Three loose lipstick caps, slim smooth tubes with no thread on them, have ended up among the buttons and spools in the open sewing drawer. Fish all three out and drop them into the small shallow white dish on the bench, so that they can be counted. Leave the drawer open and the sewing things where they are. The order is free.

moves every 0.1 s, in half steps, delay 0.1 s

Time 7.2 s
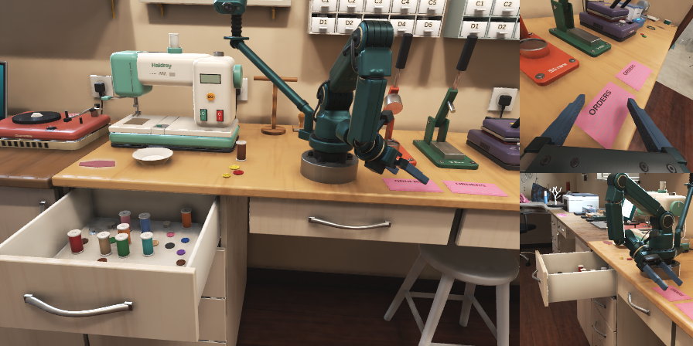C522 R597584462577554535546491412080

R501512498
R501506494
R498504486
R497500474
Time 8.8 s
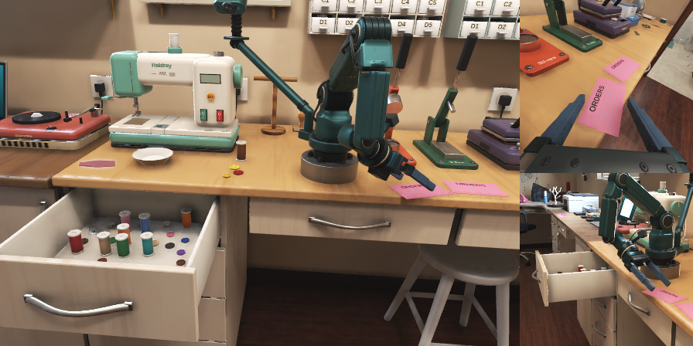C522 R596583451577554535546491412080

R500480496
hold
hold
hold
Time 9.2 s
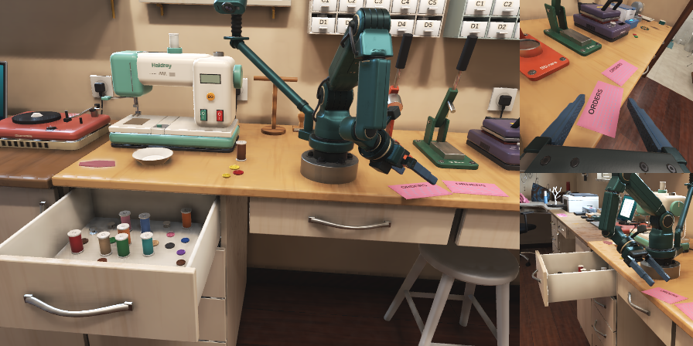C522 R596579450577554535546491412080

R496500494508504502497
R493504487517508502500
R485506477528512503497
R481510470535516502500
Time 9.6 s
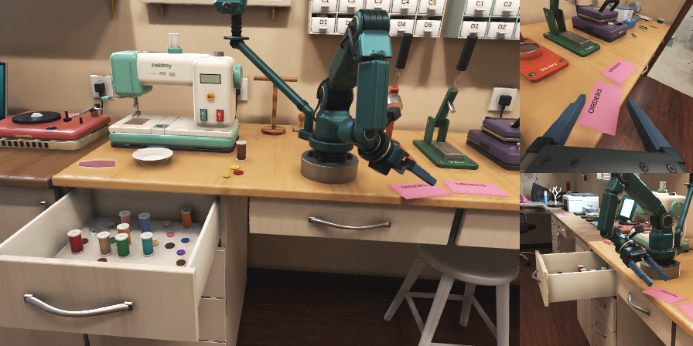C522 R596579449577553536544496410074

R477512462539518502497
R474516458541520503500
R471518456542522505497
R471520456541522507500
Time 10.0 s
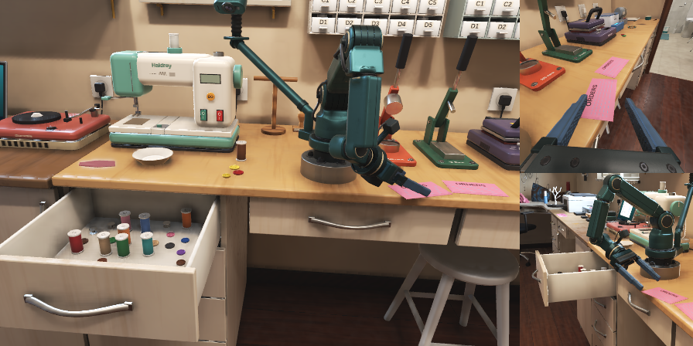C522 R592582443580545539535518408068

R471522461541522507497
R472520466540522504500
R475518474540522504497
R479516480542520505500
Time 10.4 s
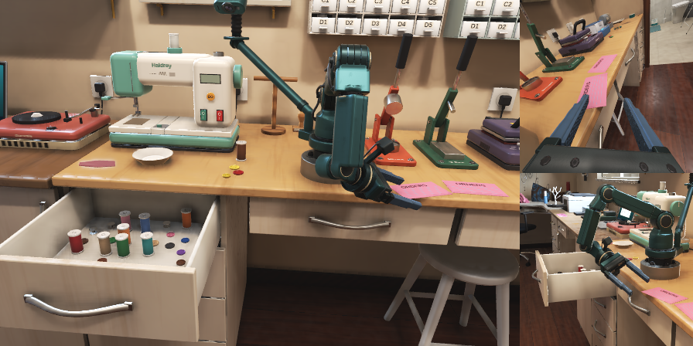C522 R587585436584538539522541411062

R484514487542518505497
R486512493543516504500
R487508498543516504497
R487508503545516504500
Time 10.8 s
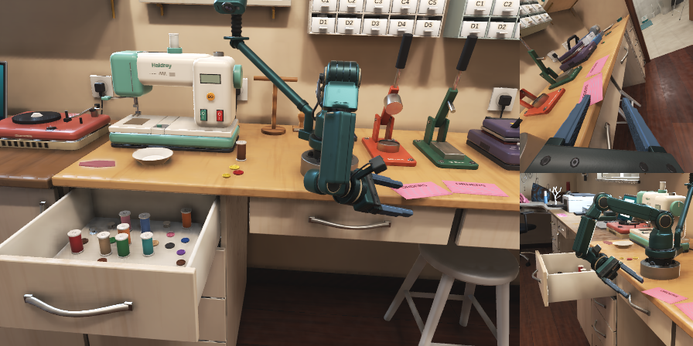C522 R584587434587531538512562422056

R491506504545514504497
R492504507546514503500
R494504508544512502497
R496502509544512502500
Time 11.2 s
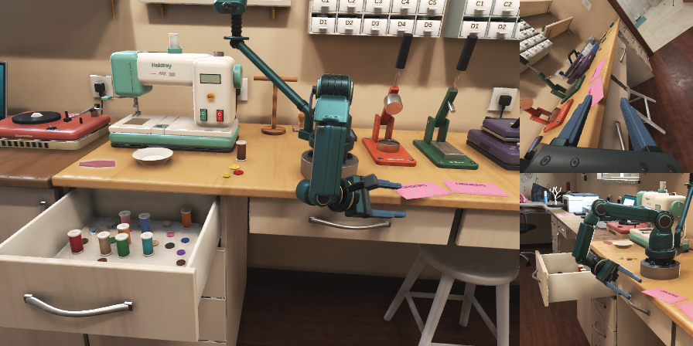C522 R582588435590522538505580441050

R497502510546510503497
R499500511547510501500
R501500512547510501497
R503498513547508501500
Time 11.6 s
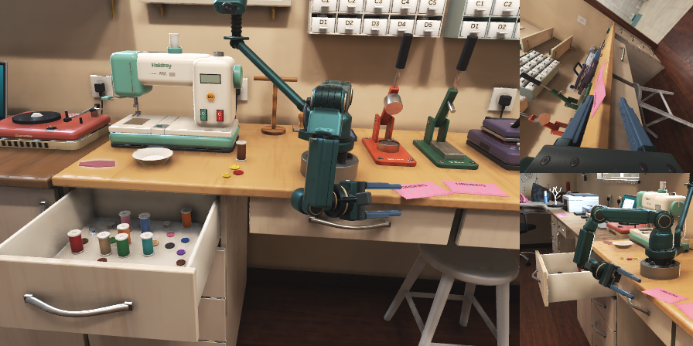C522 R582588437592513537501593464044

R505500512545508500497
R512500513543506499500
R526500511538506501497
R539500511530504499500
